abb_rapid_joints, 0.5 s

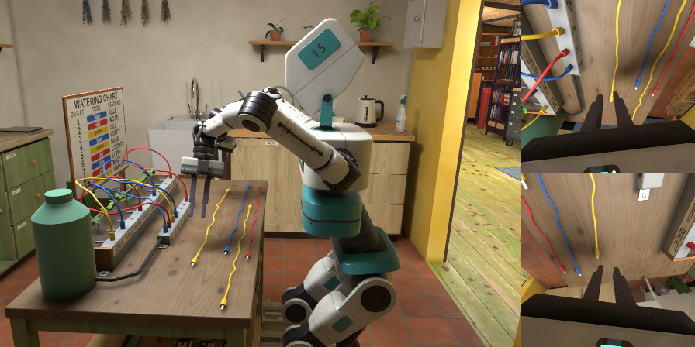R joints 127 38 -123 101 98 -98 -23, 467 -318 117, 4 -45 -89, 96 -22 16, 24. L joints 130 20 -127 96 111 -89 -19, 470 211 114, 6 42 -90, -98 -15 -14, 24. Torso joints 234. Base. Camera 242 1375 570, 3 -96 -27, -100 -4 1
T_ROB_R: MoveAbsJ [127.0,38.4,-123.2,101.1,98.2,-97.7,-22.7], vmax, fine, tool0;
T_ROB_R: g_MoveTo 24.1;
T_ROB_L: MoveAbsJ [130.0,20.1,-126.8,96.5,110.8,-89.3,-19.4], vmax, fine, tool0;
T_ROB_L: g_MoveTo 24.1;
Set_torso [233.9];
Set_base [0.0,0.0,0.0];

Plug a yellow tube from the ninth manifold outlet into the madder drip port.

T_ROB_R: MoveAbsJ [118.7,27.5,-128.5,103.3,93.5,-101.3,-22.4], vmax, fine, tool0;
T_ROB_L: MoveAbsJ [121.7,18.3,-133.3,98.5,99.1,-95.4,-24.6], vmax, fine, tool0;
Set_base [-0.1,0.0,0.0];
